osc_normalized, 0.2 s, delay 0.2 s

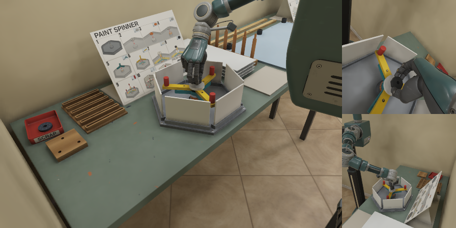R 445 -298 105, -1 1 -100, -10 99 1, 26, tips 17 28 124, 24 68 125, 6 70 125, -10 41 58, -21 40 53. Base. Camera 70 386 529, 48 -64 -60, -82 -57 -5

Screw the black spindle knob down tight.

[-0.002, -0.006, 0.001, -0.009, -0.005, -0.451, 0.77, 0.000, 0.000, 0.000, 0.000, 0.000, 0.000, 0.000, 0.000, 0.000, 0.000, 0.000, 0.000, 0.000, 0.000, 0.000, 0.000, 0.001, 0.002]
